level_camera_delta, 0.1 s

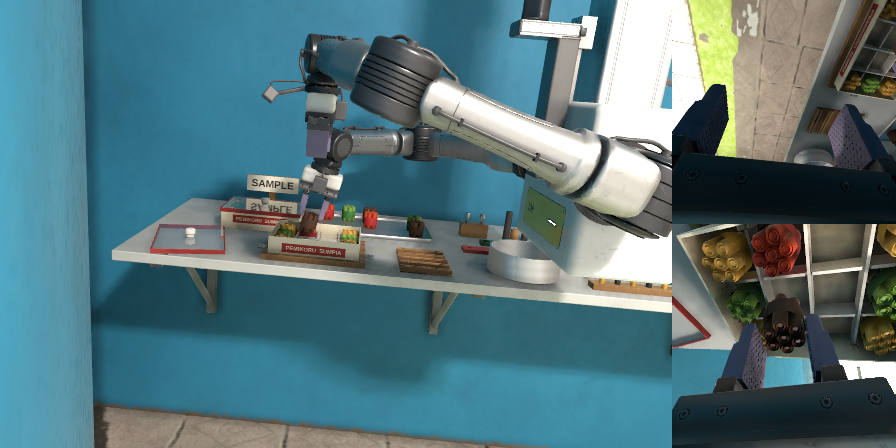R -33 302 1311, -21 98 1, 98 21 -6, 39. L -24 120 1071, 0 100 0, 4 0 100, 94. Base. Camera 407, 2 24 97, 100 -8 0

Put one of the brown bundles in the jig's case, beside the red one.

R500525499500500500498 L500500500 B500500500
